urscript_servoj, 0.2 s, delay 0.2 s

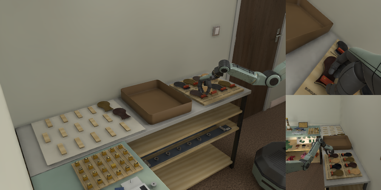R joints 29 45 68 -30 -90 50, 671 -437 71, 0 0 -100, 8 -100 0, 27, tips 19 33 148, 30 79 150, 8 79 150, -13 50 74. Torso joints 564. Base. Camera 1877 723 879, -45 -77 -45, -86 52 -2
servoj([0.5130, 0.7889, 1.1913, -0.5225, -1.5776, 0.8698])
rq_move(196)
set_thumb([0.019, 0.033, 0.148])
set_index([0.030, 0.079, 0.150])
set_middle([0.008, 0.079, 0.150])
set_ring([-0.013, 0.050, 0.074])
set_torso([0.564])
set_base([0.000, 0.000, 0.0000])

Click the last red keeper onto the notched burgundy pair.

servoj([0.4623, 0.8026, 1.3355, -0.5874, -1.7118, 0.8169])
rq_move(135)
set_thumb([0.019, 0.018, 0.149])
set_index([0.030, 0.094, 0.150])
set_middle([0.008, 0.094, 0.150])
set_ring([-0.013, 0.048, 0.079])
set_base([0.000, 0.000, -0.0004])
